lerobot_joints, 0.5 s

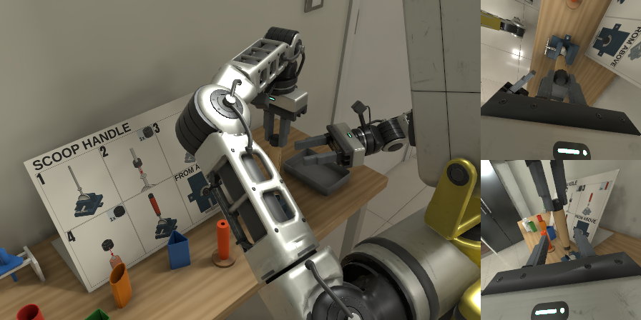R joints -66 123 39 117 60 31 -157, 445 -87 196, 36 93 -8, 93 -37 0, 50. L joints 119 3 -106 68 -58 88 167, 471 -25 246, 0 0 -100, 96 28 0, 27. Torso joints 381. Base. Camera -121 462 769, 66 -44 -61, -55 -83 0
{"right_j1.pos": -65.9, "right_j2.pos": 122.5, "right_j3.pos": 39.1, "right_j4.pos": 117.2, "right_j5.pos": 59.8, "right_j6.pos": 30.7, "right_j7.pos": -156.6, "right_grip.pos": 45, "left_j1.pos": 118.6, "left_j2.pos": 2.7, "left_j3.pos": -106.4, "left_j4.pos": 67.7, "left_j5.pos": -58.1, "left_j6.pos": 88.4, "left_j7.pos": 166.6, "left_grip.pos": 24, "t1.pos": 380.5, "forward.pos": 0.0, "left.pos": 0.0, "turn_left.pos": 0.0}

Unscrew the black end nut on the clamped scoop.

{"right_j1.pos": -65.9, "right_j2.pos": 122.5, "right_j3.pos": 39.1, "right_j4.pos": 117.2, "right_j5.pos": 59.9, "right_j6.pos": 30.6, "right_j7.pos": -156.6, "right_grip.pos": 45, "left_j1.pos": 118.2, "left_j2.pos": 2.8, "left_j3.pos": -105.7, "left_j4.pos": 67.8, "left_j5.pos": -58.7, "left_j6.pos": 88.8, "left_j7.pos": 161.5, "left_grip.pos": 38, "t1.pos": 380.5, "forward.pos": -0.1, "left.pos": 0.0, "turn_left.pos": 0.0}
